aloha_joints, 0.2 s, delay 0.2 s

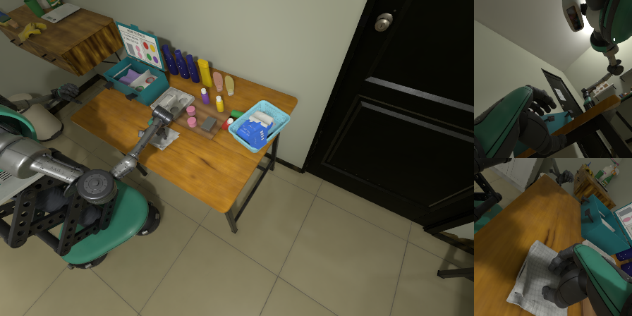R joints 17 62 -7 94 97 -78 -75, 449 -357 729, 1 0 -100, 21 98 0, 29, tips 15 25 124, 21 69 125, 4 69 125, -12 69 122, -28 70 109. L joints 34 31 -13 37 143 -113 -114, 448 259 721, 9 -96 -26, -3 25 -97, 50, tips 15 -14 125, 21 -79 125, 4 -79 126, -13 -80 121, -27 -82 109. Torso joints 171. Base. Camera 98 -1014 1528, 42 30 -86, 47 -88 -7
[0.589, 0.536, -0.230, 0.638, 2.487, -1.964, -1.995, 0.52, 0.015, -0.014, 0.125, 0.021, -0.079, 0.125, 0.004, -0.079, 0.126, -0.013, -0.080, 0.121, -0.027, -0.082, 0.109, 0.288, 1.079, -0.128, 1.644, 1.695, -1.356, -1.305, 0.30, 0.015, 0.025, 0.124, 0.021, 0.069, 0.125, 0.004, 0.069, 0.125, -0.012, 0.069, 0.122, -0.028, 0.070, 0.109, 0.171, 0.000, 0.000, 0.000]

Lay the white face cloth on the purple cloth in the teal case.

[0.589, 0.536, -0.230, 0.639, 2.487, -1.964, -1.995, 0.52, 0.015, -0.014, 0.125, 0.021, -0.079, 0.125, 0.004, -0.080, 0.126, -0.013, -0.080, 0.121, -0.027, -0.082, 0.109, 0.289, 1.048, -0.169, 1.754, 1.635, -1.304, -1.178, 0.28, 0.015, 0.027, 0.124, 0.022, 0.069, 0.125, 0.004, 0.068, 0.125, -0.012, 0.069, 0.122, -0.028, 0.070, 0.109, 0.171, 0.000, 0.000, 0.000]
